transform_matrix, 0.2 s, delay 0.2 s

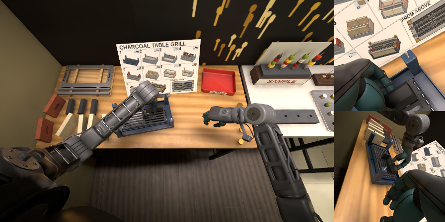R 515 3 163, 2 2 -100, -17 99 1, 20, tips 15 29 124, 24 65 125, 6 64 125, -10 40 66. L 460 299 66, -22 -24 -94, -64 -69 33, 29, tips 15 -24 124, 24 -68 126, 6 -68 125, -10 -43 56. Base. Head 35 66. Camera 208 34 825, 33 23 -91, 58 -81 0
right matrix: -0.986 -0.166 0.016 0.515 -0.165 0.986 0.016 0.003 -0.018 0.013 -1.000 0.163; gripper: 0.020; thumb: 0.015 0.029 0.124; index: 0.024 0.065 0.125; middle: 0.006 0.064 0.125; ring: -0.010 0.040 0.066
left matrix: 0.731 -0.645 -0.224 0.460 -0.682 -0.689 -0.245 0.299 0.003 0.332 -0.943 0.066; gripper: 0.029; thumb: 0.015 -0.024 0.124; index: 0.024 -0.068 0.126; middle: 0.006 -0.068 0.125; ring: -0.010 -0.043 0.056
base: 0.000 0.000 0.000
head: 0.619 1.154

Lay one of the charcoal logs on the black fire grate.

right thumb: 0.016 0.029 0.125; middle: 0.005 0.064 0.125
left matrix: 0.731 -0.644 -0.224 0.460 -0.682 -0.689 -0.245 0.299 0.003 0.332 -0.943 0.067; gripper: 0.042; thumb: 0.015 -0.016 0.125; index: 0.024 -0.076 0.126; middle: 0.006 -0.075 0.126; ring: -0.010 -0.042 0.058
